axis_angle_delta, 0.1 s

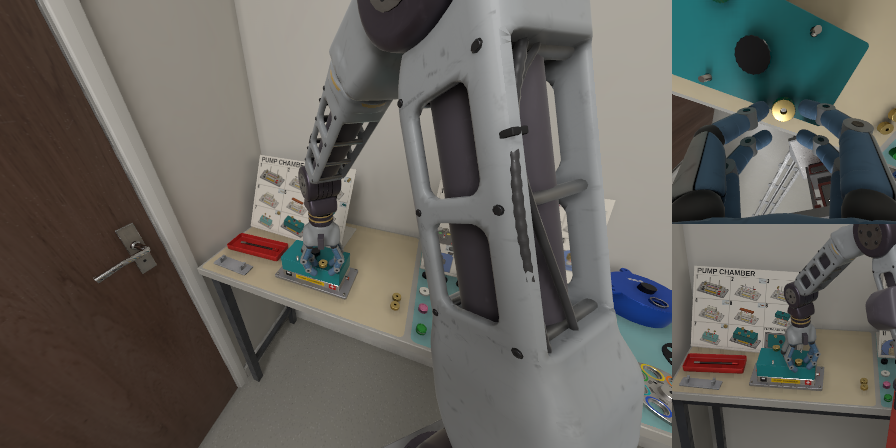R 750 51 100, 0 0 -100, -29 -96 0, 30, tips 18 -23 147, 18 23 147, -18 22 146, -18 -22 147. Base. Head -18 33. Camera 297 162 541, 80 -26 -54, -31 -95 0

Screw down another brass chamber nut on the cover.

position: -0.1 -0.9 0.0; rotation: 0.00 0.00 1.00 29.4; gripper: 3.0; thumb: 0.0 0.0 0.0; index: 0.0 0.0 0.0; middle: 0.0 0.0 0.0; ring: 0.0 -0.1 0.0
base: 0.0 0.0 0.0
head: 0.1 0.0
